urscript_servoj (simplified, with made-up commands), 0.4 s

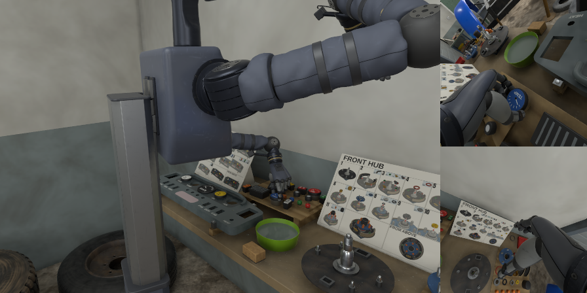R joints 110 47 -75 115 81 -97 66, 490 -166 1438, 0 0 -100, 100 0 0, 96, tips 15 -12 123, 21 106 124, 4 106 125, -13 107 122, -28 104 102. L joints 30 33 -38 69 81 -80 -92, 484 220 935, 0 0 -100, 21 98 0, 33, tips 15 -12 124, 14 -77 125, 6 -43 68, -10 -40 60, -21 -39 55. Torso joints 933. Base. Camera -215 -794 1492, 39 88 -27, 91 -41 -3
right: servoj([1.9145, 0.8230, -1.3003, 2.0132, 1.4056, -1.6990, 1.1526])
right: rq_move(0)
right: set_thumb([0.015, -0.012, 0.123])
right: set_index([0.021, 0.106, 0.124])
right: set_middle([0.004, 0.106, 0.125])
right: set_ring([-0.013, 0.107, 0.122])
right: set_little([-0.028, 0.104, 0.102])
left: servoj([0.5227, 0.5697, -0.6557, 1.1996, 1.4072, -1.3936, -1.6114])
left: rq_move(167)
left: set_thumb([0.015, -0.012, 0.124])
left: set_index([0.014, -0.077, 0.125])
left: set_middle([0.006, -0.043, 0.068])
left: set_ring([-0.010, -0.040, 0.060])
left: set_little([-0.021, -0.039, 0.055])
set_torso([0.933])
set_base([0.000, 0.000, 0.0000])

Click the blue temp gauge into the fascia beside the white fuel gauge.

right: servoj([1.9150, 0.8233, -1.2998, 2.0151, 1.4062, -1.6997, 1.1541])
left: servoj([0.5236, 0.6060, -0.6404, 1.2845, 1.4204, -1.4272, -1.5520])
left: rq_move(205)
left: set_thumb([0.017, -0.028, 0.122])
left: set_index([0.016, -0.062, 0.123])
left: set_middle([0.006, -0.044, 0.064])
left: set_ring([-0.010, -0.041, 0.057])
left: set_little([-0.021, -0.041, 0.052])
